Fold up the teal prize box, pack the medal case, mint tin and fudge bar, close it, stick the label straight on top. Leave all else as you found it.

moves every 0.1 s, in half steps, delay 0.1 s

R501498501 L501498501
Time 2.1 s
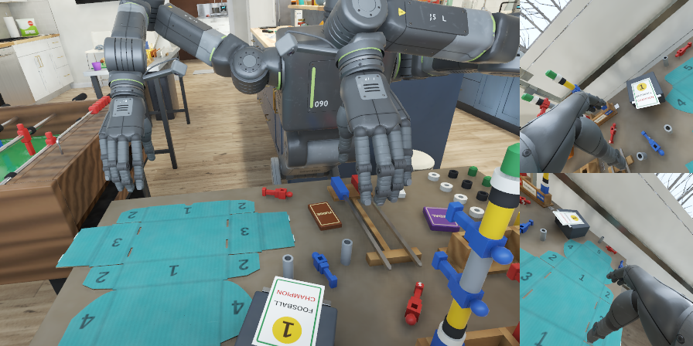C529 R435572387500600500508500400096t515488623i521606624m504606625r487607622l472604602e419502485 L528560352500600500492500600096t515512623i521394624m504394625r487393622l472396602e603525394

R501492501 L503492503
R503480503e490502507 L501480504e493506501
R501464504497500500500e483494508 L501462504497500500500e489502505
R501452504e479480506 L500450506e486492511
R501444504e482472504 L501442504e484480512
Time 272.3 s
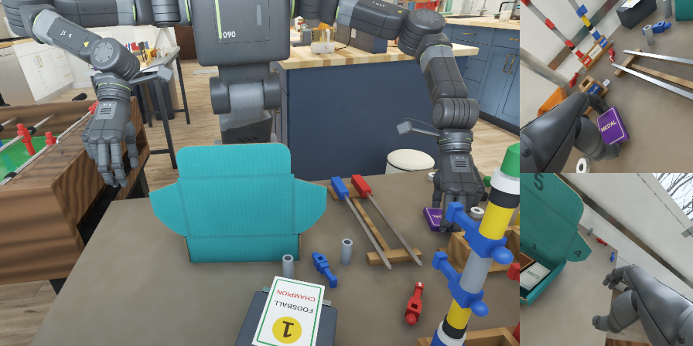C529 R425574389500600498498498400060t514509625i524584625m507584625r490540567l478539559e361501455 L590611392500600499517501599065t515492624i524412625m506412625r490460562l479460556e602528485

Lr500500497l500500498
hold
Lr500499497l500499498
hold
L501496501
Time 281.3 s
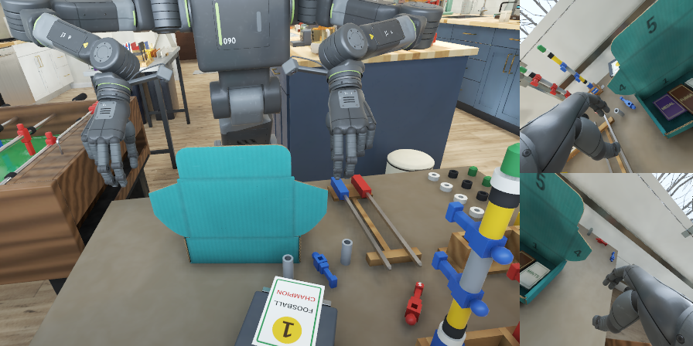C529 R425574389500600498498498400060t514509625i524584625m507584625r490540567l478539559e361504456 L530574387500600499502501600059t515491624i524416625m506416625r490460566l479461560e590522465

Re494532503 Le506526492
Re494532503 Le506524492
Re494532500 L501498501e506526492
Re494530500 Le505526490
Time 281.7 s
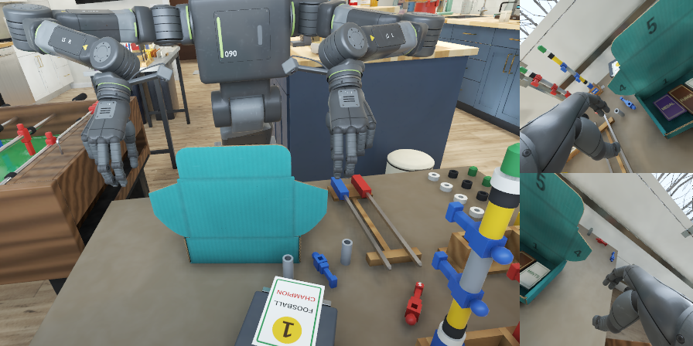C529 R425574389500600498498498400060t514509625i524584625m507584625r490540567l478539559e359510456 L530573387500600498502502600059t515491624i524416625m506416625r490460566l479461560e592527464

R501498501e496526498 Le505522490
Re499520499 L501500501
R501500501e499514499 Le502510496
R500498503
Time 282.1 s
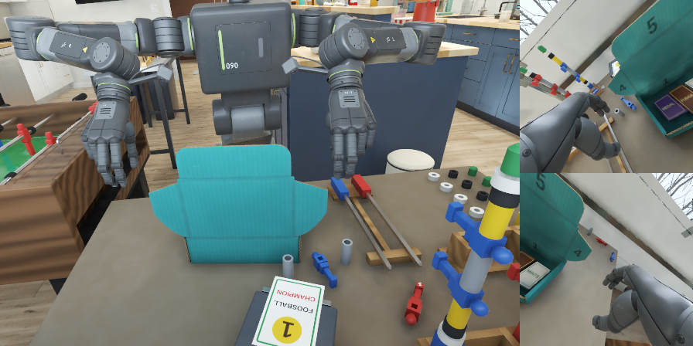C529 R425574389500600498498498400060t514509625i524584625m507584625r490540567l478539559e358515456 L530574387500600498502502600059t515491624i524416625m506416625r490460566l479461560e593531462

hold
hold
hold
R501500501
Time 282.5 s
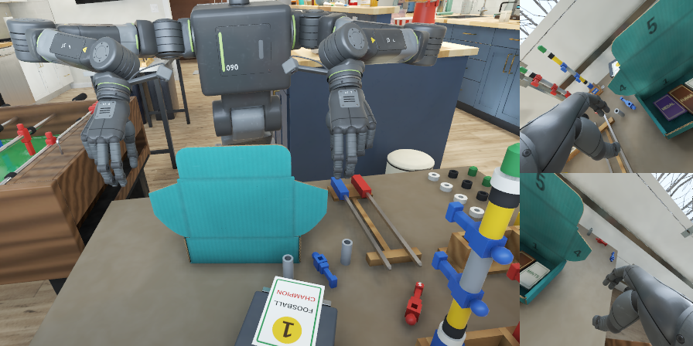C529 R425574389500600498498498400060t514509625i524584625m507584625r490540567l478539559e358516457 L530574387500600498502502600059t515491624i524416625m506416625r490460566l479461560e593532462

hold
L501500504500498500500 B500500499
R504498502500498500500 L505498509 B501502497
R508498500 L508498512500496500500 B502503493
R514498498500496500500 L512498516500494500500 B504505489
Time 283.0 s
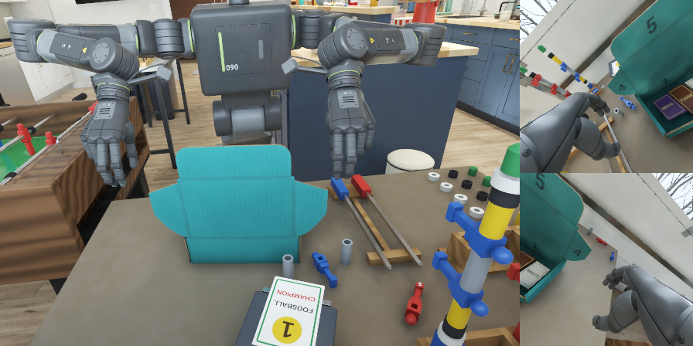C529 R425574389500600498498498400060t514509625i524584625m507584625r490540567l478539559e358516457 L530574387500600498501502600059t515491624i524416625m506416625r490460566l479461560e593532462

R516498496500494500500 L516500520500494500500 B505506485
R517498495500492500500 L518500525500494500500 B505508482
R521496496500490500500 L522500526500492500500 B506509480
R523496498500490500500 L520498530500490500500 B506510479
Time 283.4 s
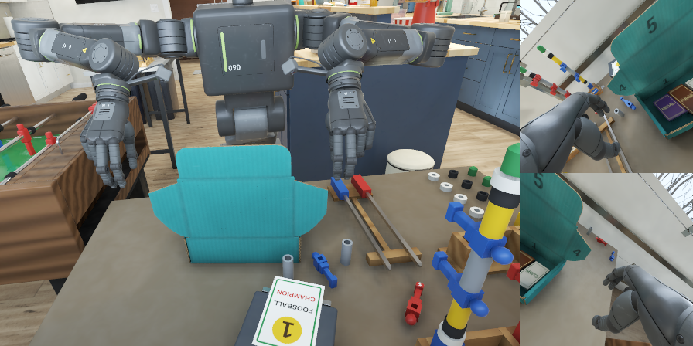C529 R425574389500600499497499400060t515509625i524584625m507584625r490540567l478539559e359516459 L530574387500600499502501600059t515491624i524416625m506416625r490460566l479461560e596532458

R521496496500490500500 L523498530500490500500 B507510478
R523498495500490500500 L523498530500490500500 B507510478
R520498495499490501500 L520498530500490500500 B507509478
R520500495499492501500 L519498529500492500500 B506509479
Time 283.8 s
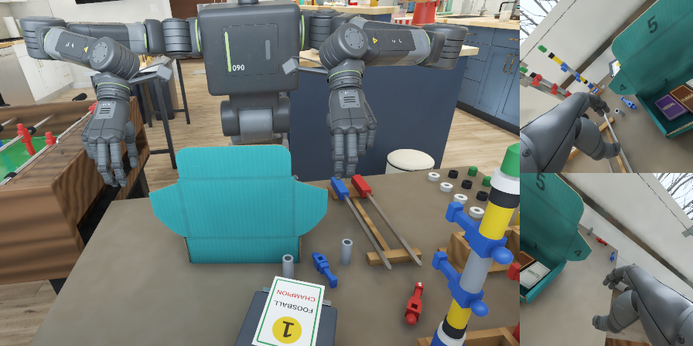C529 R425574389500600499498499400060t515509625i524584625m507584625r490540567l478539559e362516462 L530574387500600498501502600059t515491624i524416625m506416625r490460566l479461560e600532452

R517498498500492500500 L518498527500492500500 B505508481
R516498499 L516496523500494500500 B505507484
R513496499500494500500 L512498519500494500500 B504506487
R509498497 L508498512500496500500 B503505491
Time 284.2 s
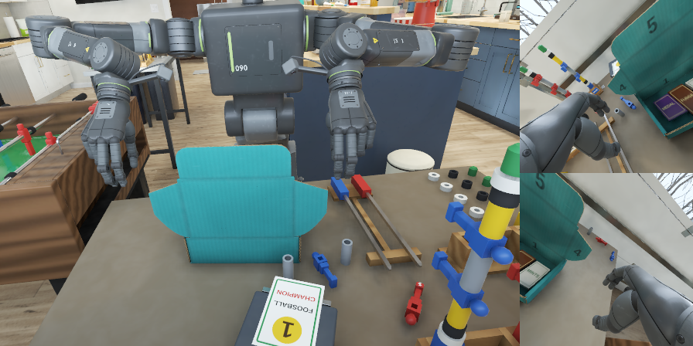C529 R425574389500600499497499400060t514509625i524584625m507584625r490540567l478539559e364515464 L530574387500600498502502600059t515491624i524416625m506416625r490460566l479461560e603532446

L505498509 B502503494
R504498502
hold
R500498503
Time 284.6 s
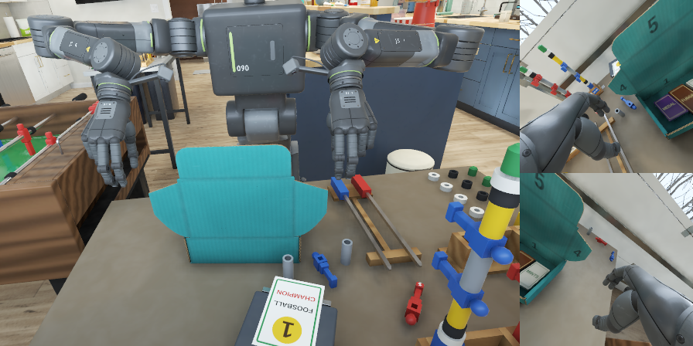C529 R425574389500600499497499400060t514509625i524584625m507584625r490540567l478539559e365515465 L530574387500600498502502600059t515491624i524416625m506416625r490460566l479461560e604532444

R499498501500498500500
hold
hold
hold
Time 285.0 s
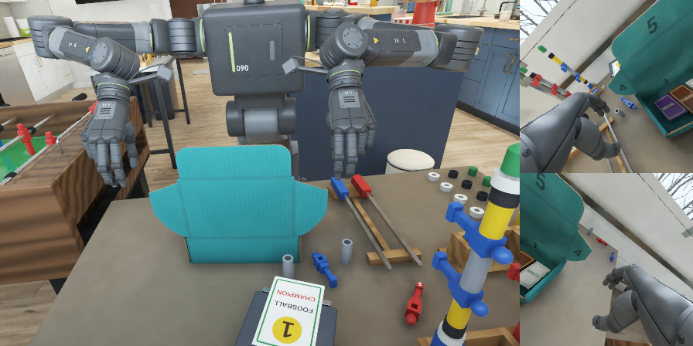C529 R425574389500600499498499400060t514509625i524584625m507584625r490540567l478539559e365515465 L530574387500600498502502600059t515491624i524416625m506416625r490460566l479461560e604532444

R507490485503500489500t500505500i500496500m500496500 L499490496503502511500t500496500i500504500m500504500
R514482468505500476500t500511500i500491500m500491500 L496482487508502523500t500491500i500510500m500509500
R520476457507500469500t500512500i500488500m500488500 L496476482509502530500t500488500i500512500m500512500
R520476457507500469500t500511500i500488500m500488500 L495476480510504531500t500489500i500511500m500511500
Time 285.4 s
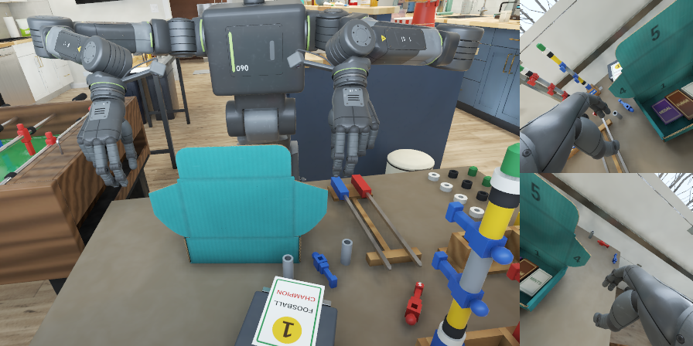C529 R427572385509600501498501400047t515516625i524578626m507578625r490540567l478539559e365515464 L529572385491600501502499600047t515485625i524423625m506422625r490460566l479461560e605532445

R520476457507500469500t501503499i500498499m500498499r500500499 L498476477509504533500t500495500i500505500m500505500
R518476458507500469500t501515497i499493499m500493498r500500498l501500499 L499476467508504531500t500497500i500503500m500504500
R518476458507500469500t500502500i500498500m500497500r499500500l500500501 L503478453508502531500t500501500i500501500m501500500
R517476457507500469500t501507499i500495500m500496500r500500499l501500500 L506480439509502530500t501493498i500504499m500504499r500500499l500500499
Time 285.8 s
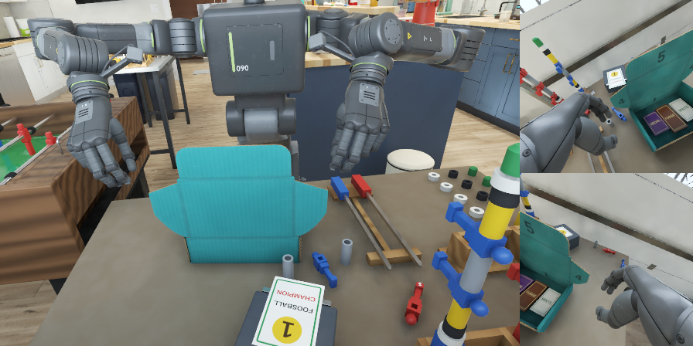C529 R432568377530595506499507400025t515529623i523569625m507569624r490540565l479539559e367516461 L528567380471595508506494600031t515477625i524431625m506431625r490460566l479461560e607533448

R520480457505500470500t500496501i501500500m500501501r500500501l500500501 L508482427509504530500t500498500i500501500m500501500l501500500
R525484460504500472500m500501501e519510474 L502484424506504527500t500495499i500501500m500502500
R543494470503500480500e526504467 L480494441505502520500t500491498i499504499m500504499r500500497l500500498
R556502477502500487500e531504463 L456504465503500511500t500501500i500499500m500499500r500500501l499500500
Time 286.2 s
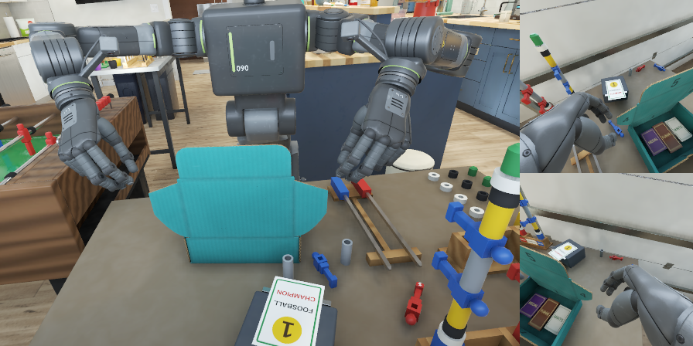C529 R436564368547588509501510401026t515527624i524568625m507569625r490540566l479539560e370519456 L528564366454587514510489599025t515473624i524433625m506433625r490460566l479461560e603535444

R546506490e523502472 L459506486r500500501l500500501
Lm500497501
R503498503 L497498503
hold
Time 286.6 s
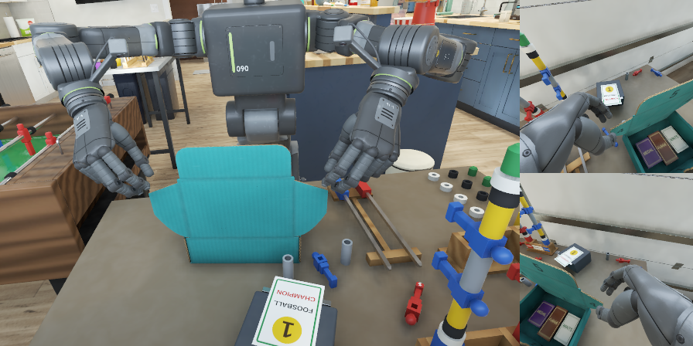C529 R444565366550586510501511401027t515526624i524568625m507569626r490540566l479539560e374519451 L522565363451586515510489599028t515474624i524432625m506432625r490460566l479461560e598537440

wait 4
L500498503
hold
hold
R507508502t500502500i500499500m500497499 L494510503t500498500i500501500m500503500
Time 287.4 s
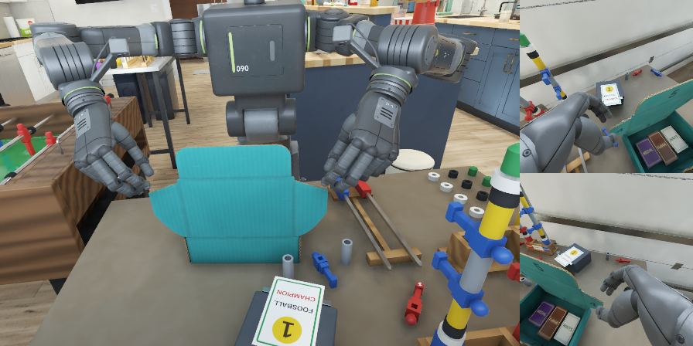C529 R444565366550586510501511401027t515526624i524568625m507569626r490540566l479539560e374519451 L522565363451586515510489599028t515475624i524432625m506431625r490460566l479461560e598537440

R513520502t500504499i499499500r500500499 L486522502t500497500m500502500l500500499e494504497
R518530502t501515497i499494499m499493498r500500498l500500498 L482530504t501486497i499506499m500507498r500500498l500500498
R518530502t500503500i500497500m500496500r500501500l500499500 L482528504t500497500i500503500m500504500r499500500l500500499
R518530502t500500501i500497501m500497501r500500501 L482530504t500499501i500503501m500504501r500500501l500500501
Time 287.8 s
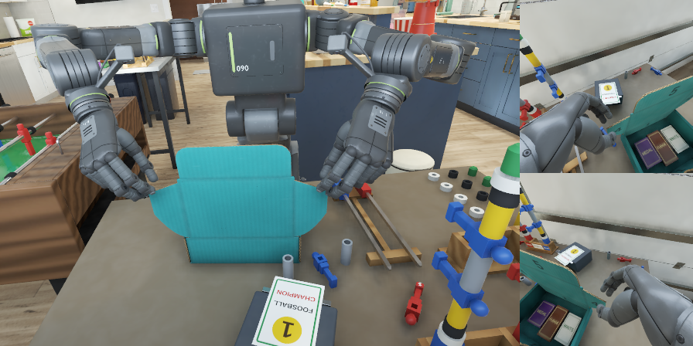C529 R445569366550586510501511401019t515531623i523566625m506565624r490540565l479539559e375520450 L520569363451586515510489599021t515470623i523433625m506435625r490460566l479461559e597537440

R518526502t499497502i500498501m500499501r500500501l500500501 L482528504t499502502i501502501m500501501r500500501l500500501
R513516502t499500500i500499500 L489518503t500499500i500501500m500502499
R506506503t501510497i499495498m500495498r500500498l501501498 Lt501491498i499505499m500505498r500500498l500500498
Rt500500501i500499500m500499500r499500500l501500500 Lt500499500i500502500m501500500r499500500l501500500
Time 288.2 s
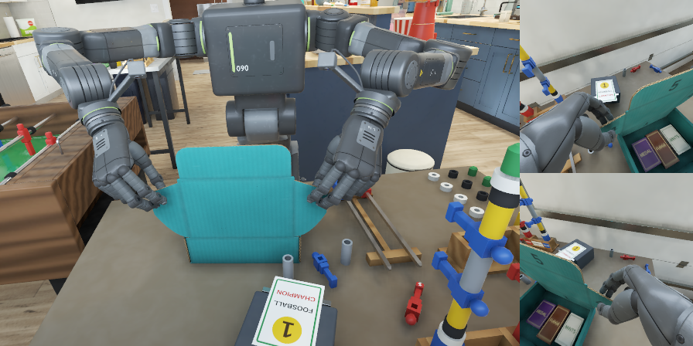C529 R449574366550586510501511401015t515532624i523562625m506562625r490540566l478539560e377522449 L516575363451586515510489599015t515468624i524437625m506439625r490460566l478461560e596540439

Rt500499501i500499501m500499501r500500501 Lt499500501m500501501r500500501
Rt499500501i501498501m500497501r500500501 Lt499499501i501504500m500503501r500500501l500500501
Rt500504500i500495500 Li500505500
Rt500505500i500494500m500495500 Lt500495500i500505500m500505500
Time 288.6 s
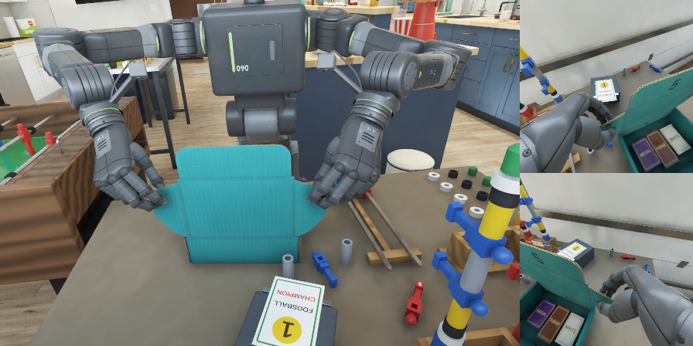C529 R449574366550586510501511401010t515534624i523560626m506559625r490540566l479539560e377522449 L516575363451586515510489599010t515465624i524440625m506441625r490460566l479461560e596540439

Rt500504500i500495500m500495500 Lt500495500i500505500m500505500
Rt500504500i500494500m500495500 Li500505500m500505500
Rt500501499i500498499m500499499 Lt500499499i500501499m500501499
Rt502514495i498494497m499494496r500500498l500500499 Lt502486494i498505497m499506496r500500498l501500499
